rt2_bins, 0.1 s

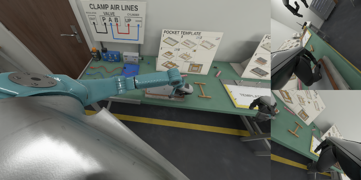R 555 -269 154, 12 -19 -97, 98 18 9, 29, tips 15 16 125, 16 77 126, 6 44 74. L 566 14 32, 26 9 -96, -53 85 -6, 4, tips 16 -33 106, 19 -58 108, 7 -45 62. Base. Head 38 54. Camera 112 46 536, 46 36 -81, 62 -78 0

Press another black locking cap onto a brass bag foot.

0 128 128 128 128 128 128 177 128 128 128 128 128 128 128 128 128 128 128 131 128 128 128 251 127 130 130 128 126 130 128 128 128 128 128 128 128 128
